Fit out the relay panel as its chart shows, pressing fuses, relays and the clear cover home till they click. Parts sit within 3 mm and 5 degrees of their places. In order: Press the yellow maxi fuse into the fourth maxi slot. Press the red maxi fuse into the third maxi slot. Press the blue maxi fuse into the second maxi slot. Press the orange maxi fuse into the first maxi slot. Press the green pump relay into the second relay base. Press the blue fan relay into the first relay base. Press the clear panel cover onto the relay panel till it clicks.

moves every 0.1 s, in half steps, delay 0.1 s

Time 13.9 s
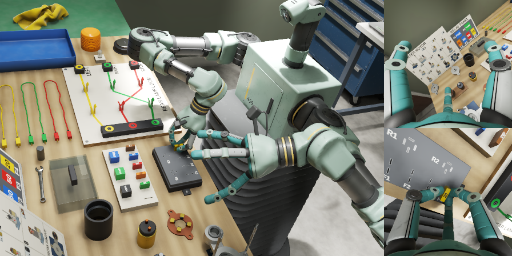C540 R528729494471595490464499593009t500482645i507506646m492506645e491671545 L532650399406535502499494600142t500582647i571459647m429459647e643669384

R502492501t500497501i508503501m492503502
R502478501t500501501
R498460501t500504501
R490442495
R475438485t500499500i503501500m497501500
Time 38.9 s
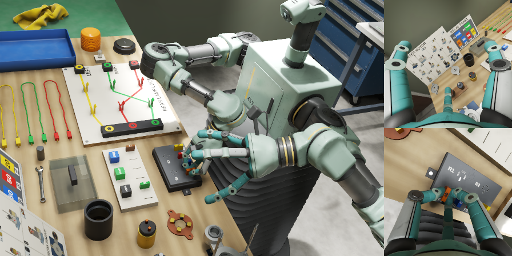C540 R538730469466593488466499594001t500486645i505503646m496504645e503668520 L532650399406535502500494600142t500582647i571459647m429459647e643669384

hold
hold
R499506504t500519489i475485480m523486481
R499496504t500499500i499500500m501500500
R499494504t500499500i501501500m499501500
Rt500498500i502501500m498501500
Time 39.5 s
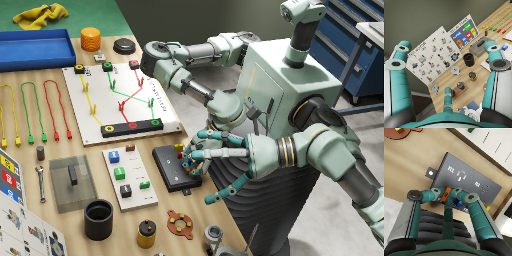C540 R538729469467594489466499594004t500484645i506504647m494504646e503668520 L532650399406535502499494600142t500582647i571459647m429459647e643669384

Rt500498499i502501499m498501499
R501496504501500502500t500494500i507504500m492504500
Rt500493501i509505500m491504501
Ri509504500m492504501
Rt500499501m494502501
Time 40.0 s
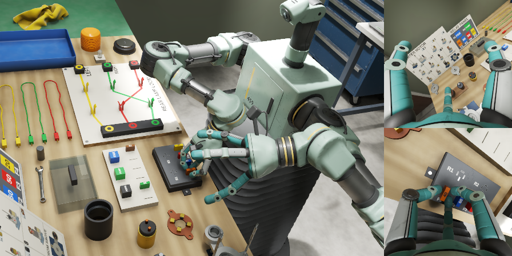C540 R538729469466594490466498594020t500477646i513508646m488508646e504667520 L532650399406535501499494600142t500582647i571459647m429459647e643669384

R501490502t500503500i503501500m495502501
R501474502t500505500m494502501
R499456502500496500500
R494444502500486500500m499501500
R484446501499474498500t500490500i509505500m492505500
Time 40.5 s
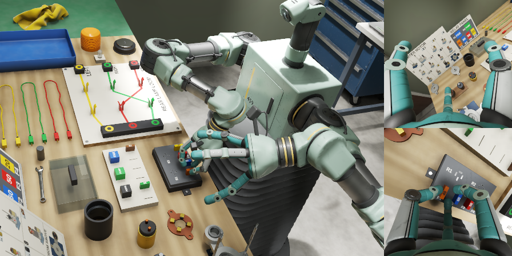C540 R537724469466594489464498593025t500480646i517510646m481511646e504663521 L532650399406535502499494600142t500582647i571459647m429459647e643669384

R466456498499462498500t500481500i516509500m486509500
R449470497499454498500t500477500i520512500m481511500
R440482495500450500500
R436490494500450500500t500492500
R436494494500450500500
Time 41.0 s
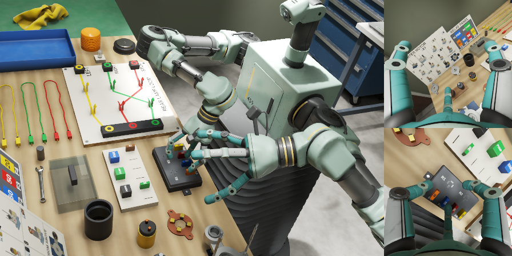C540 R528718468472594480438498578070t500456646i537522647m463522646e498660532 L532650399406535502500494600142t500582647i571459647m429459647e643669384

R433496493500450500500e469522564
R434498495500450500500
R433498493500450500500
R433498493499450498500
R435498492499450498500
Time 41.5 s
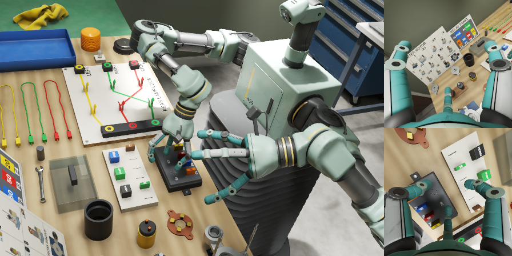C540 R515718466481594472415498552072t500456646i538522646m462522646e493663544 L532650399406535502499494600142t500582647i571459647m429459647e643670384

R435498492498450499500
R435496492498448501500
R433496493498448501500
R433496493500448500500
R433498493500450500500
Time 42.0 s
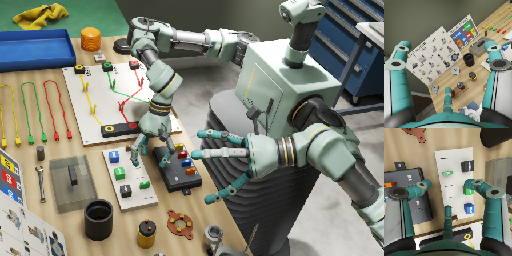C540 R503718464492594467403499523072t500456646i538522646m462522646e491665551 L532650399406535502499494600142t500582647i571459647m429459647e643670384

R435498492500450500500
R435498492500450500500
R435500492500450500500
R435502492500448500500
R438508494498452501500
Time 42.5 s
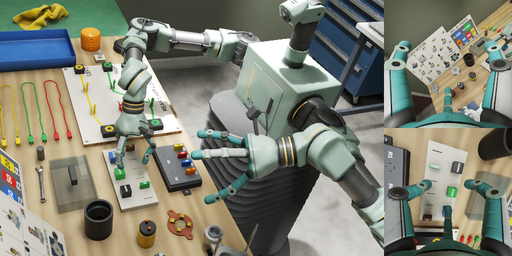C540 R489718461505594467401500485072t500456646i538522646m462522646e490666551 L532650399406535501499494600142t500582647i571459647m429459647e643670384

R442518495498458501500
R453526495498470501500
R468530499500482500500
R485524500
R496516501
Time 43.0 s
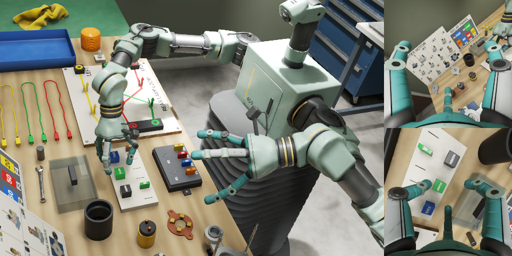C540 R480723460512594468406500465072t500456646i538522646m462522646e491669548 L532650399406535501499494600142t500582647i571459647m429459647e643670384

hold
hold
hold
R501506504
R503518503
R503530503
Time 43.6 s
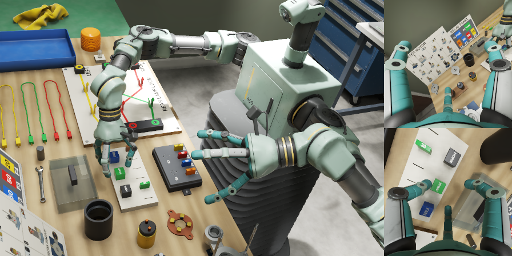C540 R480725460512594468407500465072t500456646i538522646m462522646e491670547 L532650399406535501499494600142t500582647i571459647m429459647e643670384

R503538503t500504500i497498500m503498500
R501534504t500505500i496497500m504497500
R501526504500498500500
Rt500505500i496497500m504498500
Rt500505500i496498500m504498500
